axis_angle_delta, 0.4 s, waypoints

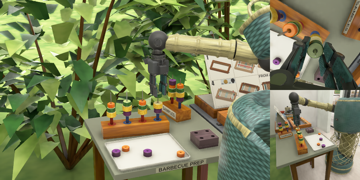R 798 79 196, 0 0 -100, 11 -99 0, 32. Camera -918 760 891, 89 -30 -35, -32 -95 -1

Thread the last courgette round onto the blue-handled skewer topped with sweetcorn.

position: 0.1 -0.1 -3.1; rotation: 0.05 0.96 -0.26 0.1; gripper: 3.0
